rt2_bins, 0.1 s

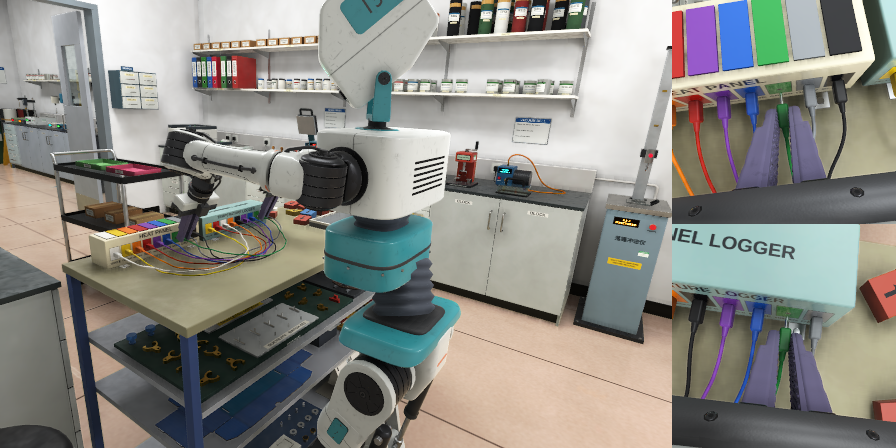R 681 -261 52, 50 0 -86, 0 -100 0, 12. L 681 95 53, 50 0 -86, 0 -100 0, 12. Base. Camera -395 849 471, 53 -80 -28, -82 -56 4

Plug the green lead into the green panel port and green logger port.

0 128 128 128 128 128 128 255 128 128 128 128 128 128 255 128 128 128
